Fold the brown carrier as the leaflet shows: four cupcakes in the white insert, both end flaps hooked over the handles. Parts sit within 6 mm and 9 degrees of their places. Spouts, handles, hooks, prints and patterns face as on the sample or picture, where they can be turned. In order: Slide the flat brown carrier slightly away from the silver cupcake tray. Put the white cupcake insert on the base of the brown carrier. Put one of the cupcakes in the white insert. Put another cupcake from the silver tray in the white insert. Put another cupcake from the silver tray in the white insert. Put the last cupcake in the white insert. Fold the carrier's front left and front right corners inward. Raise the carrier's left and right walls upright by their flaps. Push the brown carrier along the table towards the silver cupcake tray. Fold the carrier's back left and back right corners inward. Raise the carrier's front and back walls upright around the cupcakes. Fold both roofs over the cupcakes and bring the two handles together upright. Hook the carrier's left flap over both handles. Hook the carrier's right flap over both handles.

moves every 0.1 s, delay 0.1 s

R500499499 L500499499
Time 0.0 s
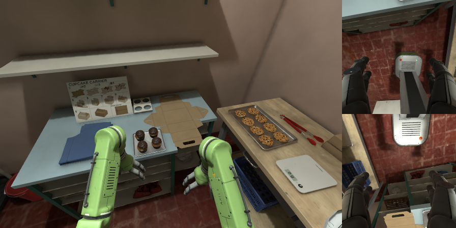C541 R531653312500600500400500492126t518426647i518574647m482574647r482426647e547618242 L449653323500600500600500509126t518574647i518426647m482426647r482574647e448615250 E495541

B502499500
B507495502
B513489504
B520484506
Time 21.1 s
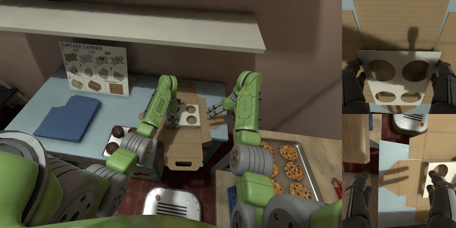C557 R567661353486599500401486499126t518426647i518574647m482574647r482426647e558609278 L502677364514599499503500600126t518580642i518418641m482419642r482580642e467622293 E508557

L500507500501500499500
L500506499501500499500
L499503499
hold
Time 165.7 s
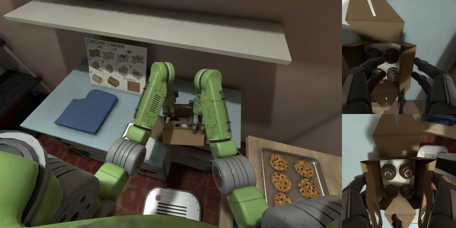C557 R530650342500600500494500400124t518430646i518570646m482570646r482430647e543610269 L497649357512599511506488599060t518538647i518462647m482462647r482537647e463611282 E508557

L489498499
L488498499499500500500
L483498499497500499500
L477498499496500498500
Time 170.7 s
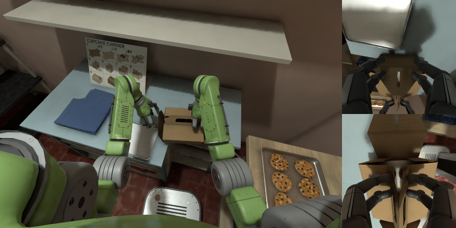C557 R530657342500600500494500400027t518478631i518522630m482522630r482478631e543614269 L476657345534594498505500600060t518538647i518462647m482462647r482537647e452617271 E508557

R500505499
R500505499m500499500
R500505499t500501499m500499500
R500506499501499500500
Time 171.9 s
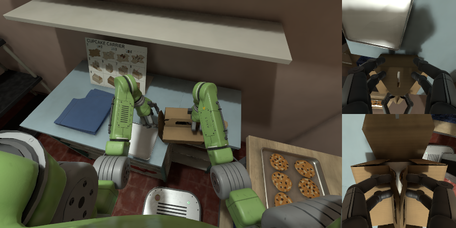C557 R530664342500600502495502400025t518479630i518521630m482521630r482479631e544619267 L476657345534594498505500600060t518538647i518462647m482462647r482537647e452617272 E508557

hold
Rt500500501
hold
hold
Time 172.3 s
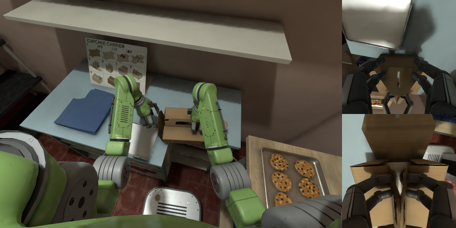C557 R530665342500600502495502400025t518480630i518521630m482521630r482479631e544619267 L476657345534594498505500600060t518538647i518462647m482462647r482537647e452617272 E508557

Ri500500501m500500501
Rt500499501r500503500
R501503498r500505500
R501504498r500505500
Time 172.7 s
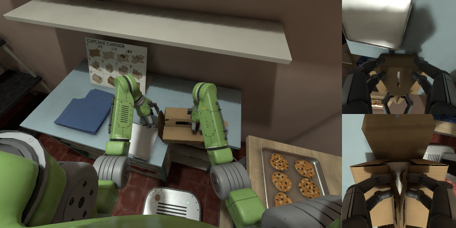C557 R530665342500600502495502400026t518479630i518521631m482521631r482479631e544619267 L476657345534594498505500600060t518538647i518462647m482462647r482537647e452617272 E508557

R501503498500500500500t500502499i500495498m500495498r500504498
Rt500506497i500489495m500489495r500509495
R501502499t500510495i500484492m500484492r500514492
Rr500514493
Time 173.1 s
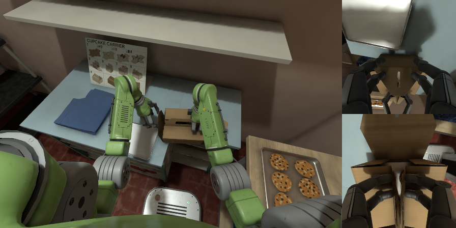C557 R531665342500600503495503400017t518482629i518516628m482515628r482483629e544620266 L476657345534594498505500600060t518538647i518462647m482462647r482537647e452617272 E508557

R501501499498500500500t500507497i500490496m500490496r500512495
R501500499496500500500t500505499i500494499m500494499r500508498
R501500499495500500500t500504500i500494499m500494499
R500500499495500500500r500508498
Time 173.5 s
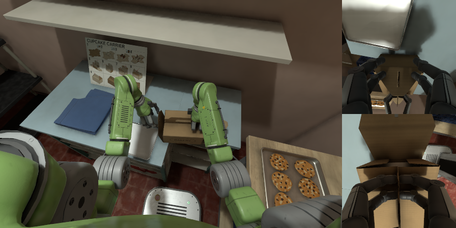C557 R531665342500600499494499400000t518491626i518507625m482507625r482491626e544619268 L476657345534594498505500600060t518538647i518462647m482462647r482537647e452617272 E508557

Rr500508497
Ri500494497m500494497
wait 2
Rt500501499i500497498m500497498r500504498
Rt500500499i500499500m500499500r500501500
R500501499501499500500t500499500i500501500m500501500r500499500
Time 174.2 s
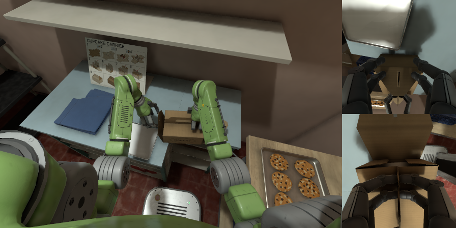C557 R531665342500600495494495400000t518491627i518507626m482507626r482491627e543617270 L476657345534594498505500600060t518538647i518462647m482462647r482537647e452617271 E508557

R500500499502499500500t500498500i500502500m500502500r500498500
R500500498503500500500t500498500i500503500m500503500r500497500
R500500499504500500500t500497500i500503500m500503500r500497500
R500500499504500500500t500489503i500512502m500512502r500489502
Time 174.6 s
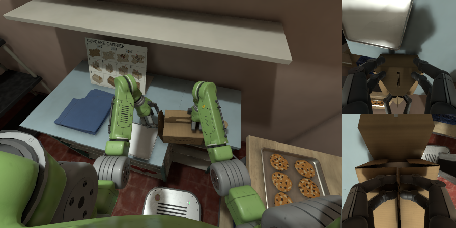C557 R530666342500600499495499400004t518489627i518509626m482509626r482489627e543618268 L476657345534594498505500600060t518538647i518462647m482462647r482537647e452617271 E508557

R500500499503500500500t500485504i500517504m500517504r500485503
R500500499503500500500i500518504m500518504r500484503
Rt500496502i500514504m500514504r500487503
R500500499502500500500t500501500i500509502m500509502
